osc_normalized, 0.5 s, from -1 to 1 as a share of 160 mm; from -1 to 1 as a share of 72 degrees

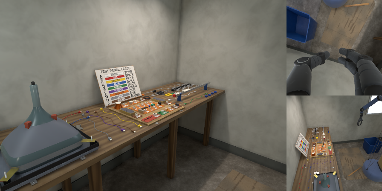R 417 -662 939, 1 1 -100, 86 51 1, 26, tips 0 -25 176, 15 23 178, -15 23 178. Base. Camera 135 788 1232, 81 -51 -29, -53 -85 0

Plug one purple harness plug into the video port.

[0.002, 0.000, -0.001, 0.000, 0.000, 0.000, 0.66, 0.000, 0.000, 0.000, 0.000, 0.000, 0.000, 0.000, 0.000, 0.000, 0.086, -0.050, 0.046]
